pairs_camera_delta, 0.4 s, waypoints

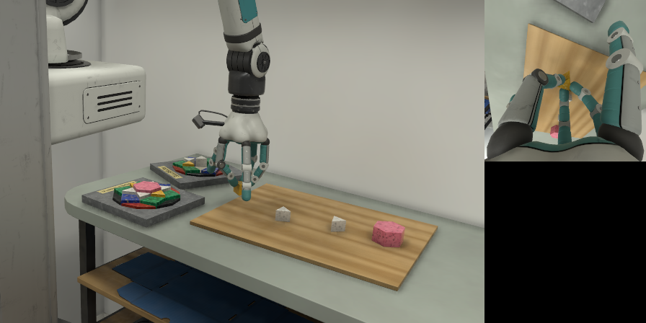R -3 40 1066, -6 96 27, 91 -6 42, 14, tips 0 -14 145, 94 -30 143, 10 11 146, -11 11 146, -93 -30 144. Base. Camera 416, 7 -96 -27

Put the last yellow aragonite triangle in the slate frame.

position x=-25 y=-29 z=+96 rotation rx=+0.6 ry=-2.8 rz=-0.6 grip=-14 thumb thumb_x=+0 thumb_y=+8 thumb_z=-5 index index_x=-4 index_y=+1 index_z=+2 middle middle_x=-11 middle_y=-6 middle_z=-6 ring ring_x=+12 ring_y=-6 ring_z=-7 little little_x=+3 little_y=+2 little_z=+1
